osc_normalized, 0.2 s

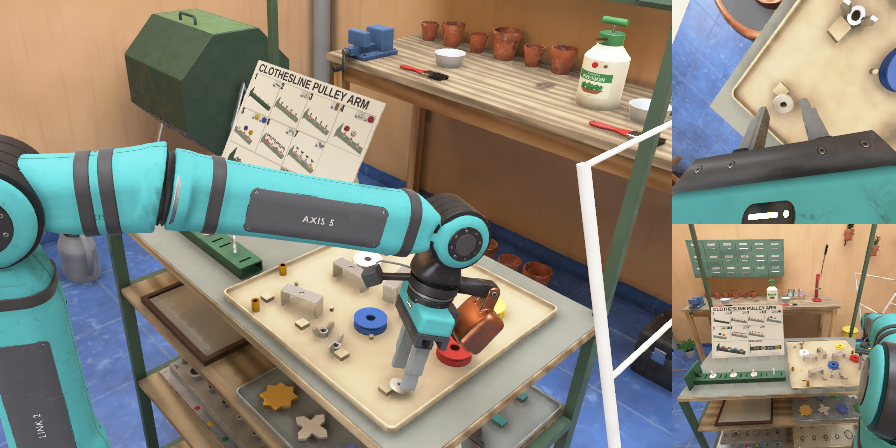R 481 -208 38, -27 1 -96, 48 87 -13, 43. Camera -21 -685 667, 53 69 -49, 80 -61 2

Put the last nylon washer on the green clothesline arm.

[-0.012, -0.003, -0.050, 0.000, 0.000, 0.000, 0.21]
